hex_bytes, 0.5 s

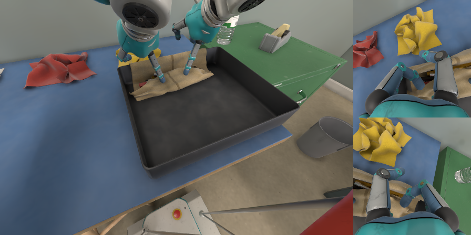R 33 165 424, -33 66 68, 94 31 15, 43, tips 0 -28 123, -17 0 79, 0 28 123, -98 0 107. L -103 167 359, -31 66 68, 73 -30 62, 43, tips 0 28 123, -17 0 79, 0 -28 123, -99 0 106. Base. Head -26 52. Camera 254, 0 78 62, 100 0 0

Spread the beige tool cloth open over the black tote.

800800800800800800A9C8008008008008008008008008008008008007FA7F980D800800800A73800800800800800800800800800800800800800800800800800
